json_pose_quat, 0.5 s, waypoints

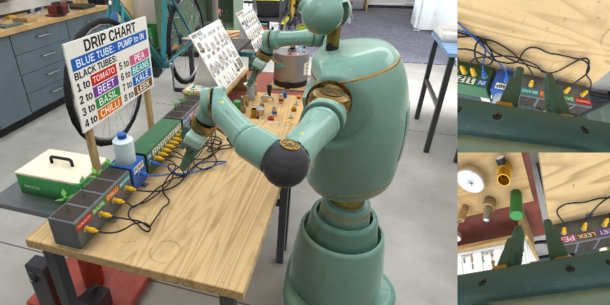R 456 -360 155, 42 0 -91, 0 100 1, 30. L 459 355 158, 43 0 -90, 1 100 0, 30. Base. Camera 75 1173 692, 26 -83 -49, -96 -29 -2
{"right": {"position": [0.456, -0.360, 0.155], "rotation": [0.216, 0.003, 0.976, 0.003], "gripper": 0.030}, "left": {"position": [0.459, 0.355, 0.158], "rotation": [0.218, 0.007, 0.976, -0.001], "gripper": 0.030}, "base": [0.000, 0.000, 0.000]}

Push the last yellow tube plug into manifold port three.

{"done": true}
